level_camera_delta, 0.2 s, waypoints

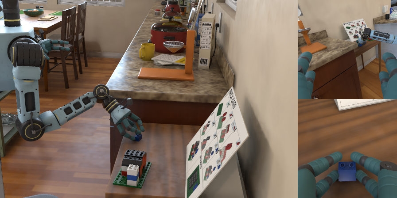R -28 654 1366, 70 64 -31, -41 0 -91, 12, tips 19 -15 129, 19 13 128, -19 21 131, -19 -22 131. L -464 441 1890, 76 7 -65, -65 21 -73, 112, tips 19 66 131, 19 -66 131, -19 -66 131, -19 66 131. Base. Camera 682, 1 35 94, 100 -3 0

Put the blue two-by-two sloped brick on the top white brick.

R500492500499501501488t500513494i500479489m500472486r500529486 L499499499500500500500 B500500500
